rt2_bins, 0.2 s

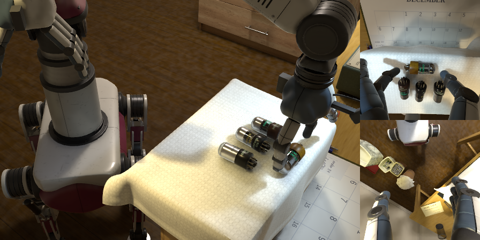R 459 37 325, 0 0 -100, 0 100 0, 126, tips 0 -75 145, 23 74 147, 0 74 147, -23 74 147. L 595 471 210, 0 0 -100, 66 -75 0, 87, tips 0 53 145, 23 -103 129, 0 -51 147, -23 -103 129. Camera 1070 196 717, -74 11 -66, 14 99 0

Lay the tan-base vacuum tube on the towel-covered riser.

0 128 128 128 128 128 128 0 128 128 128 128 128 128 128 128 128 128 128 128 128 128 118 128 128 128 80 128 128 128 128 128 128 128 128 128 128 128 128
